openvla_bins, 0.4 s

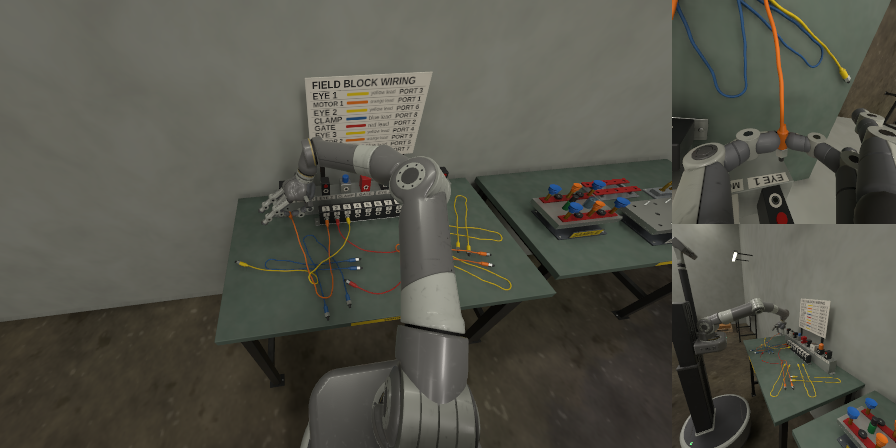R -176 -32 981, -39 69 61, -85 -1 -53, 5, tips 0 -17 157, 30 97 176, 0 12 159, -30 97 176. Base. Head -8 47. Camera 815, 0 -68 -73

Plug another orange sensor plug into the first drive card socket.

167 94 146 116 122 191 0 128 128 128 128 128 128 128 128 128 128 128 128 128 128 128 128 128
